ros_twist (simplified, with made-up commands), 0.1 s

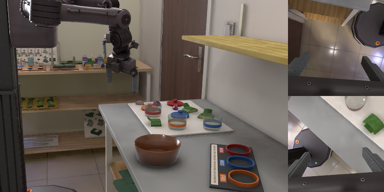R 405 -282 188, 7 34 -94, 76 -63 -18, 110. L 439 270 228, 3 -19 -98, -99 -17 0, 110. Base. Camera 234 -1623 490, 19 95 -25, 98 -19 2

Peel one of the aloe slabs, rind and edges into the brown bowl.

right_twist: {linear: {x: 0.033, y: 0.042, z: 0.028}, angular: {x: -0.09, y: -0.13, z: 0.59}}
right_gripper: {position: 0.110}
left_twist: {linear: {x: 0.000, y: 0.000, z: 0.000}, angular: {x: 0.00, y: 0.00, z: 0.00}}
left_gripper: {position: 0.110}
cmd_vel: {linear: {x: 0.000, y: 0.000}, angular: {z: 0.00}}
